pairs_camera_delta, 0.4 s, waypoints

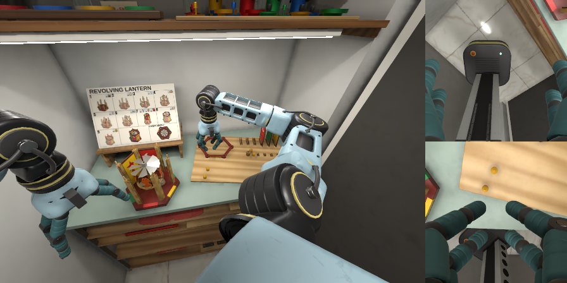R -14 14 662, 0 72 69, 97 -16 17, 19, tips 19 -18 131, 19 17 131, -19 18 131, -19 -18 131. L -264 166 340, 0 77 63, 50 -55 67, 112, tips 19 66 131, 19 -66 131, -19 -66 131, -19 66 131. Base. Head -60 39. Camera 1459, 0 -77 -63

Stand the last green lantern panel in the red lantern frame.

R: position x=+163 y=-23 z=+54 rotation rx=+0.3 ry=+10.8 rz=+7.6 grip=-1 index index_x=+0 index_y=+0 index_z=+0 ring ring_x=+0 ring_y=+0 ring_z=+0 | L: position x=+0 y=+0 z=+0 rotation rx=+0.0 ry=-0.1 rz=+0.1 | base forward=+0 left=+0 turn_left=+0.0 | head pan=+0.1 tilt=+0.1
